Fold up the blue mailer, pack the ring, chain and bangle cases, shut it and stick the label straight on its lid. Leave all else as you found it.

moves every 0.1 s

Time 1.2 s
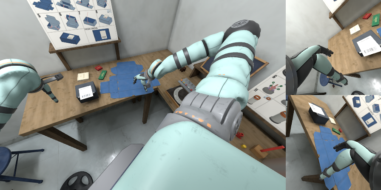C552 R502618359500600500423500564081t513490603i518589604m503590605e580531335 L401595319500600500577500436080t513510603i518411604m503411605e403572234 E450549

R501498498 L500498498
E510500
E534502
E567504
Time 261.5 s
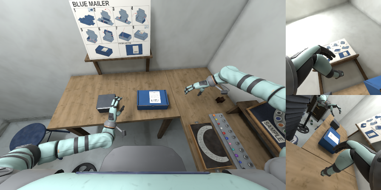C554 R581631348491600502402491515070t513498605i518581605m504581606e620565280 L470625327539526588519592465049t513492604i518430606m504429605e394606255 E500552

R500498499500500500500
hold
R499499499
hold
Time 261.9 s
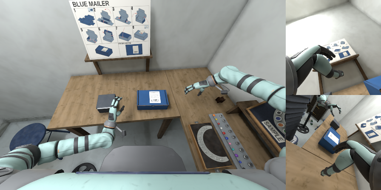C554 R581631348491600501402491515070t513498605i518581605m504581606e620565280 L469625327539526588519592465049t513492604i518430606m504429605e394606255 E500552

hold
hold
hold
hold
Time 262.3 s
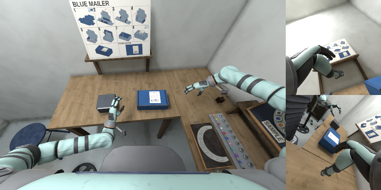C554 R581631348491600501402491515070t513498605i518581605m504581606e620565280 L470625327539526588519592465049t513492604i518430606m504429605e394606255 E500552

hold
hold
hold
hold
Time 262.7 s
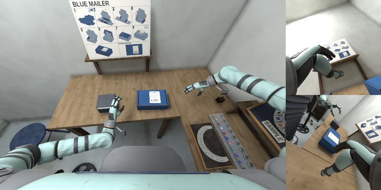C554 R581631348491600501402491515070t513498605i518581605m504581606e620565280 L469625327539526588519592465049t513492604i518430606m504429605e394606255 E500552

done
